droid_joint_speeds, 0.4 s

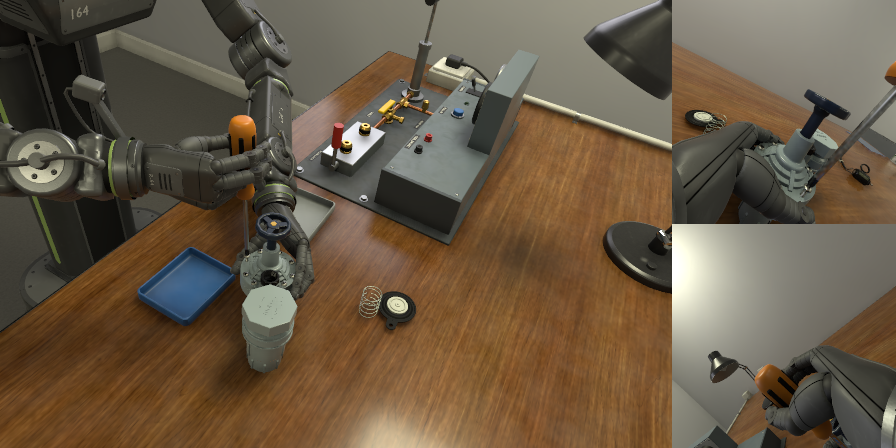R joints 39 69 -49 110 27 3 131, 565 -205 253, 28 96 -4, 96 -28 6, 21, tips 13 22 104, 20 56 105, 6 56 104, -8 36 50, -18 34 46. L joints 50 -3 -71 58 -1 -12 127, 601 -223 70, 8 -95 -31, -100 -8 0, 71, tips 13 1 105, 17 -86 105, 3 -79 106, -10 -78 103, -23 -77 90. Torso joints 638. Camera 839 -582 566, -29 69 -67, 87 49 12

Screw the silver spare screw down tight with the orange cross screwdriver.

[0.87, -0.30, -0.89, -0.89, -0.83, 1.38, 0.94, 0.74, 0.000, 0.000, 0.000, 0.000, 0.000, 0.000, 0.000, 0.000, 0.000, 0.000, -0.002, 0.005, 0.002, 0.000, 0.002, 0.00, 0.00, 0.00, 0.00, 0.00, 0.00, 0.00, 0.31, -0.004, 0.001, 0.001, 0.000, 0.000, 0.000, 0.000, 0.000, 0.000, -0.001, -0.004, -0.001, 0.000, 0.000, 0.000, -0.002]
